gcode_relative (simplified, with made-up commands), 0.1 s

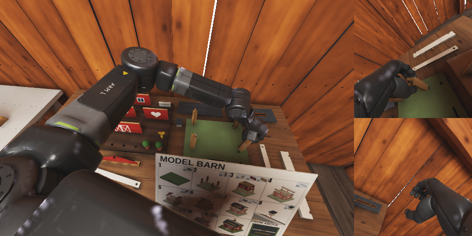R 409 -371 1290, 49 9 -86, 85 15 50, 40, tips 15 20 124, 21 74 125, 4 74 125, -12 75 122, -27 77 109. L 427 -135 932, -2 0 -100, -39 92 1, 12, tips 10 -37 124, 23 -65 125, 3 -63 122, -10 -40 66, -21 -39 59. Base. Head 22 51. Camera 67 26 1425, 57 24 -79, 38 -93 -1

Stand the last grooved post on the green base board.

T2 G91 G1 X-0.2 Y0.0 Z-0.5 A-0.3 B0.2 C1.6 S0.0
